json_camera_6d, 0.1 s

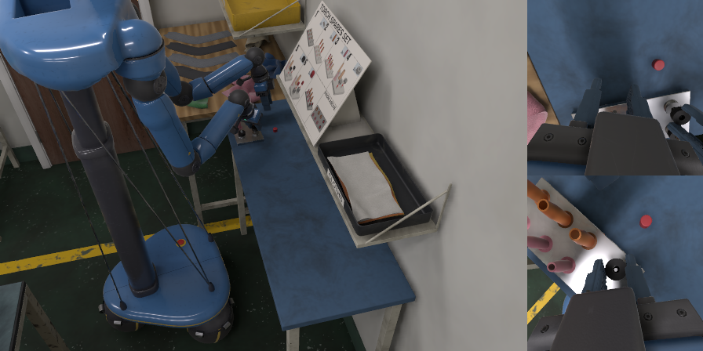R -35 -202 1902, 24 32 92, 91 25 -33, 29. L 18 -298 1973, 23 73 64, -15 68 -72, 37. Base. Camera 1196, -4 -74 -68
{"right": {"position": [-0.035, -0.202, 1.902], "rotation": [0.338, -0.913, 0.229, 0.909, 0.254, -0.330], "gripper": 0.029}, "left": {"position": [0.018, -0.298, 1.973], "rotation": [0.962, -0.067, -0.266, -0.153, 0.675, -0.722], "gripper": 0.037}, "base": [0.000, 0.000, 0.000]}

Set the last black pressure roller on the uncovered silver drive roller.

{"right": {"position": [-0.034, -0.198, 1.906], "rotation": [0.338, -0.913, 0.228, 0.909, 0.254, -0.330], "gripper": 0.024}, "left": {"position": [0.018, -0.298, 1.973], "rotation": [0.962, -0.067, -0.266, -0.153, 0.675, -0.722], "gripper": 0.037}, "base": [0.000, 0.000, 0.000]}
